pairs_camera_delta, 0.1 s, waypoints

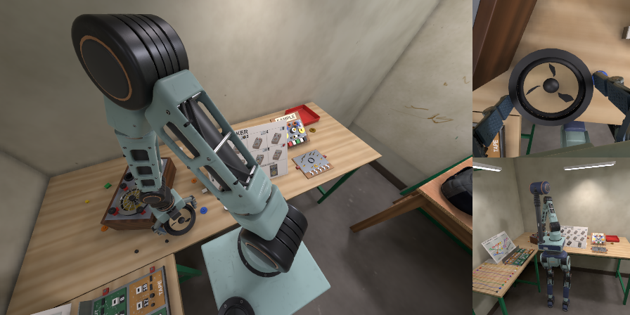R -240 262 675, 0 61 79, 70 -56 44, 138. Base. Head -24 52. Camera 1548, 0 -61 -79

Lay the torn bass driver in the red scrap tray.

position x=+0 y=+0 z=+0 grip=-14 | base forward=+0 left=+0 turn_left=+0.0 | head pan=+0.8 tilt=-0.4
